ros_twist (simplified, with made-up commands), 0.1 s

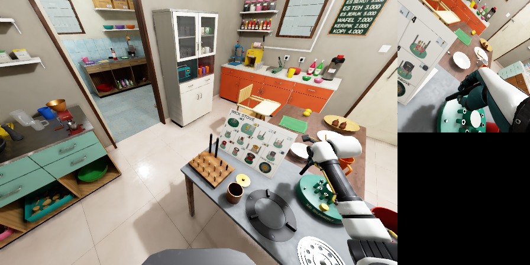R 488 -570 194, 0 1 -100, 77 -64 0, 9, tips 15 33 124, 23 56 125, 6 57 125, -10 43 56, -22 42 51. Base. Head -1 39. Camera 80 -8 727, 77 -1 -64, -2 -100 0

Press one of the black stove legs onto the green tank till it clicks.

twist: {linear: {x: -0.036, y: -0.232, z: 0.025}, angular: {x: 0.01, y: 0.02, z: -0.18}}
gripper: {position: 0.000}
thumb: {thumb_x: -0.008, thumb_y: 0.018, thumb_z: 0.000}
index: {index_x: 0.000, index_y: 0.000, index_z: 0.000}
middle: {middle_x: 0.001, middle_y: -0.010, middle_z: -0.008}
ring: {ring_x: 0.000, ring_y: 0.000, ring_z: 0.000}
little: {little_x: 0.000, little_y: 0.000, little_z: 0.000}
cmd_vel: {linear: {x: 0.000, y: 0.000}, angular: {z: 0.00}}
head: {pan: 0.00, tilt: 0.00}
